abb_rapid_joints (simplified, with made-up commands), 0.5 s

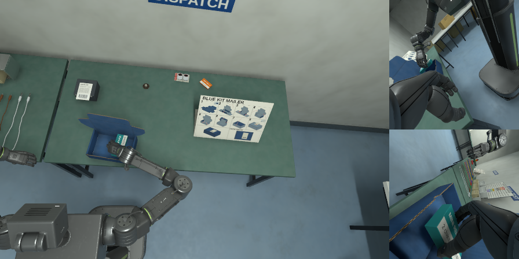R joints 52 51 -68 122 50 -51 -21, 484 -91 913, 49 -7 -87, 15 99 0, 54, tips 13 -1 105, 17 64 106, 3 66 105, -10 59 102, -23 62 92. L joints 50 84 -60 107 121 -74 -81, 380 332 939, -1 -1 -100, 10 100 -1, 34, tips 12 -16 104, 18 -63 106, 4 -63 105, -10 -62 102, -23 -65 92. Torso joints 726. Base. Camera 96 -353 2227, 36 -12 -93, -1 -99 12
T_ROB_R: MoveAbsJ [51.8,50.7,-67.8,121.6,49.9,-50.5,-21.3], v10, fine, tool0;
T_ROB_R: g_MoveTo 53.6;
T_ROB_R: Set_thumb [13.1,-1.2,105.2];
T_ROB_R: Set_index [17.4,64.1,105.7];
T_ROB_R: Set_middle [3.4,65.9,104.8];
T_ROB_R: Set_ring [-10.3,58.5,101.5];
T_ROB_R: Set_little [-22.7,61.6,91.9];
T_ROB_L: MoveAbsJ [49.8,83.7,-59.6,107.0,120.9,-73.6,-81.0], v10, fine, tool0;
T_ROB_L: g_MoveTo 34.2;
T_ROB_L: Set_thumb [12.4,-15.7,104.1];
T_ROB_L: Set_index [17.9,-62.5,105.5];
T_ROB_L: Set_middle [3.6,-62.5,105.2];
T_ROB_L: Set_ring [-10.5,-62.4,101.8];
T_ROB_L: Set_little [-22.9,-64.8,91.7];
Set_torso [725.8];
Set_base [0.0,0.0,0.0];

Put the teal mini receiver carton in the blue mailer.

T_ROB_R: MoveAbsJ [43.9,47.4,-71.1,111.7,42.4,-40.5,-24.5], v200, fine, tool0;
T_ROB_R: g_MoveTo 38.8;
T_ROB_R: Set_thumb [13.2,15.8,105.3];
T_ROB_R: Set_index [16.8,46.3,101.8];
T_ROB_R: Set_middle [3.5,64.8,104.7];
T_ROB_R: Set_ring [-10.3,57.6,101.5];
T_ROB_R: Set_little [-22.7,61.4,91.9];
T_ROB_L: g_MoveTo 34.3;
T_ROB_L: Set_thumb [12.3,-15.9,104.1];
T_ROB_L: Set_index [18.0,-63.1,105.6];
T_ROB_L: Set_middle [3.7,-63.0,105.3];
T_ROB_L: Set_ring [-10.4,-62.4,101.8];
T_ROB_L: Set_little [-22.9,-65.0,91.5];
